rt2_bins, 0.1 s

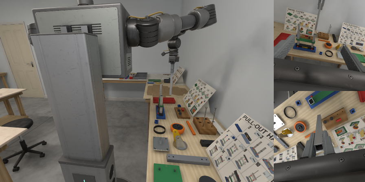R 480 -439 1179, 1 0 -100, 96 -27 1, 16. L 469 72 1188, 0 -99 -15, -100 0 0, 110. Base. Camera -522 -293 1353, 94 13 -33, 13 -99 -2

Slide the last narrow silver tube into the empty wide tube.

0 128 144 134 129 127 146 255 128 128 128 128 128 128 0 128 128 128
